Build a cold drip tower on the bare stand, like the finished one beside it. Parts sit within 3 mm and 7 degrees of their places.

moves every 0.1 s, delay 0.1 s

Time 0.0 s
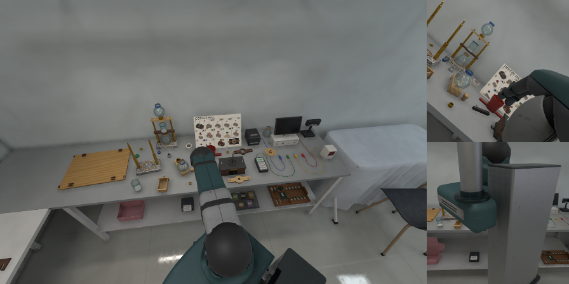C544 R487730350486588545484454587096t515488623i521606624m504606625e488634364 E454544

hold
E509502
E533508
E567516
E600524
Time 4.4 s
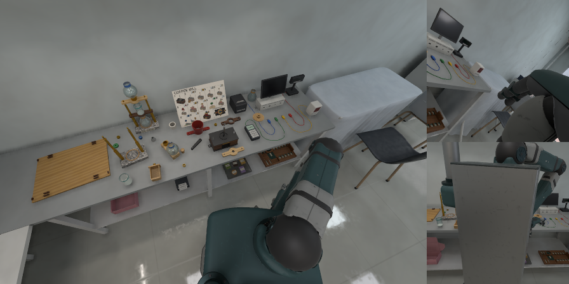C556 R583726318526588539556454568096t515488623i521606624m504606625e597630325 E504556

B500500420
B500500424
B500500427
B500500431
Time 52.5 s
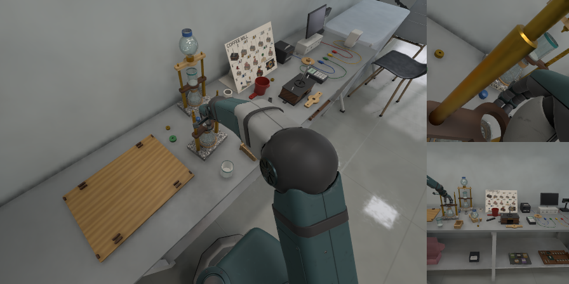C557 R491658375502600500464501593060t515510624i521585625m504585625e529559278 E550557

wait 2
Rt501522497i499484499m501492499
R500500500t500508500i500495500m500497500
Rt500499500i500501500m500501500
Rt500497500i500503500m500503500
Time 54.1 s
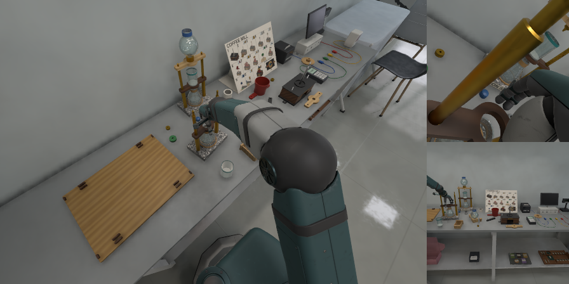C557 R491657375502600500464501593085t515497625i521596626m504597626e529558278 E550557

R501486498
R505480492500501500500
R512478483
R520480472500503501500
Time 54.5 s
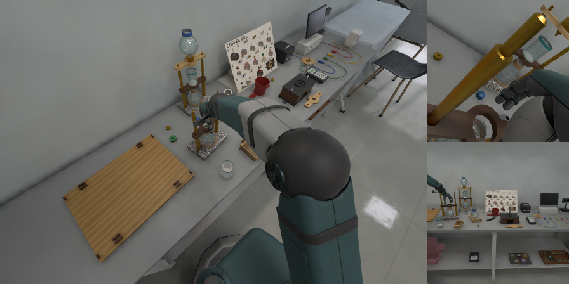C557 R494650372502600500465500594085t515497625i521596626m504596626e531553273 E550557

R526485464500504501500
R527492459499504501500
R526499456499504501500
R523509456
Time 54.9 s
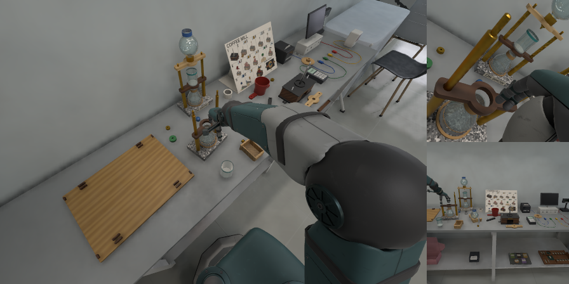C557 R504646355500600501471499596085t515497625i521596626m504596626e537542260 E550557

R520517457
R517524458499501500500
R515526460
R513524463
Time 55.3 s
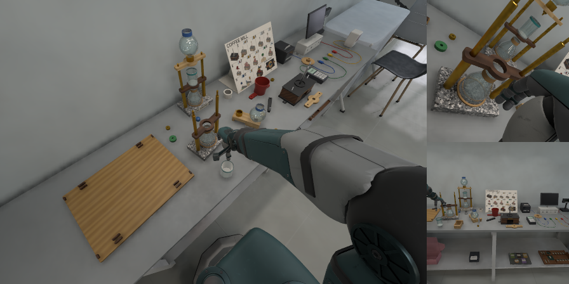C557 R512655337500600500473499596085t515497625i521596626m504596626e540538252 E550557

R511520469
R508515477
R506510485
R503505493
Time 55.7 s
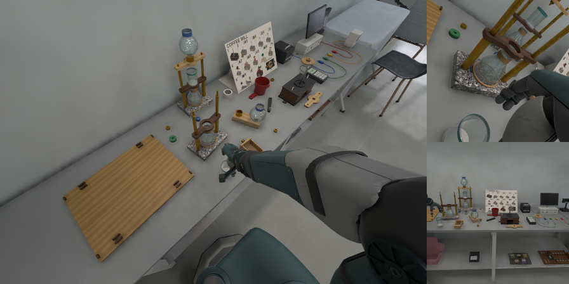C557 R515662326500600500473500596085t515497625i521596626m504596626e541537251 E550557

hold
R500500500
R500500500500500500500
R500500501t501504500i500496500m500496500
R499505506
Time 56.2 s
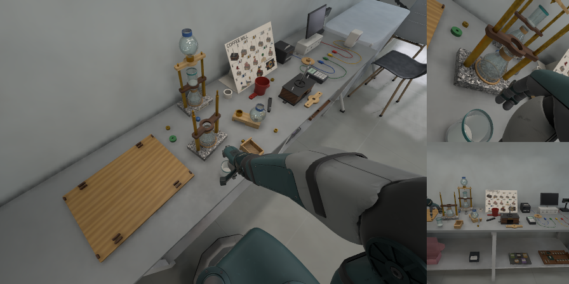C557 R515662326500600500473500596083t515498625i521595626m504596626e541537251 E550557

R497511511
R497518513t500502500
R497522511t500508501i500495501m500497500
R499523507t500502500i500499500m500499500
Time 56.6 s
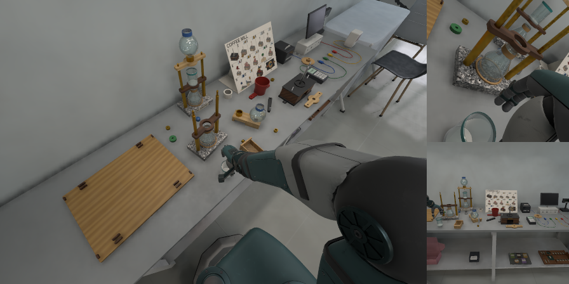C557 R514669331500600500473500596074t515502625i521591626m504592626e538542259 E550557

R500522502t500506500i500496500m500497500
R500519500t500496499i500503499m500501500
R500516499
R500510500
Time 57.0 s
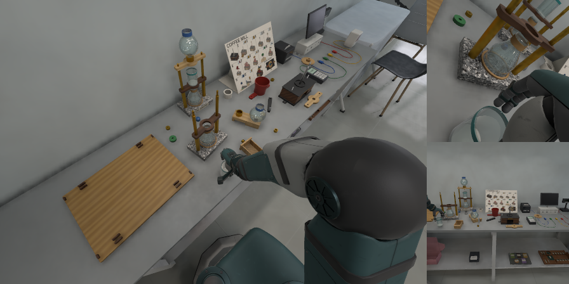C557 R514678331500600500473500596073t515503625i521591625m504591626e536546266 E550557

R500503500t500498500
hold
hold
Rt500506500i500493500m500494500
Rt500512500i500487500m500488500
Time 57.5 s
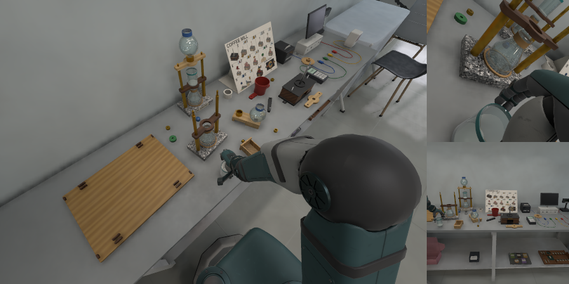C557 R514678331500600500473500596076t515501625i521592625m504592626e536547267 E550557

Ri500487500m500488500
Rt500511500i500488500m500488500
Rt500510500i500489500m500489500
Rt500498500i500501500m500498500
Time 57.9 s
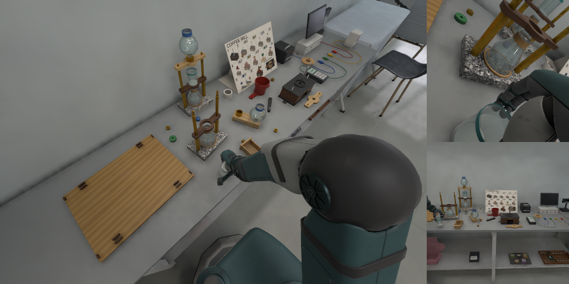C557 R514678331500600500473500596051t515512625i521578625m504578626e536547267 E550557

Rt501509499i500495499m500498499
Rt501522497i499488498m500495498
R500499500t502531494i499482496m500491497
R500492500t502529494
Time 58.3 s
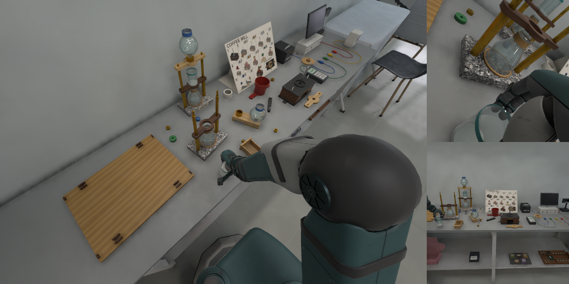C557 R514678331500600500473500596049t515513625i521577625m504577626e536547267 E550557

R500483501t502530493i499479496m500488497
R499473505
R496466511m501488497
R493460519
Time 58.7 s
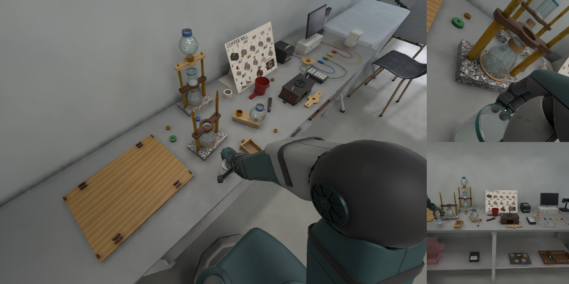C557 R514670333500600500473500596048t516514624i521577626m503576625e538542260 E550557

R491457525
R490455527
R489455528
R489455528500499500500
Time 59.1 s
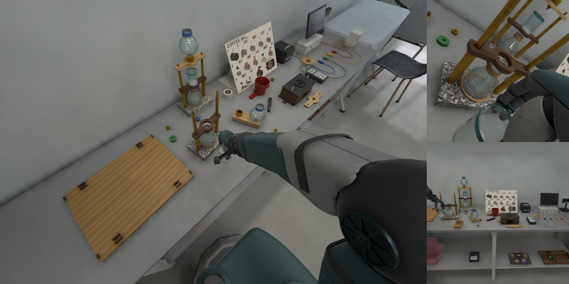C557 R510652343500600500472500596048t516513624i521576626m504576625e539539254 E550557

R489457528
R487462530
R484470533500499500500
R481483535501498500500
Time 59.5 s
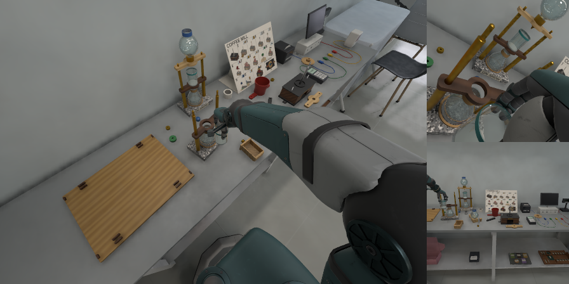C557 R504635356500600499471500596048t516513624i521576626m504576625e538540257 E550557

R479496534501498500500
R478504531500498500500
R479507529t501530493m501489497
R484506523501499500500
